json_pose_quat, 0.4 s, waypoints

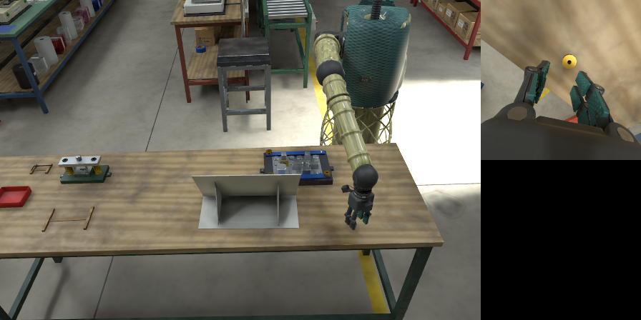R 981 50 70, 0 0 -100, -69 73 0, 50. Base. Camera 2095 -18 1276, -72 -26 -64, -30 95 -5
{"arm": {"position": [0.981, 0.050, 0.070], "rotation": [0.003, -0.370, 0.929, 0.001], "gripper": 0.050}, "base": [0.000, 0.000, 0.000]}

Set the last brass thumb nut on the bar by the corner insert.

{"arm": {"position": [0.969, 0.045, 0.063], "rotation": [0.002, -0.652, 0.758, 0.002]}}
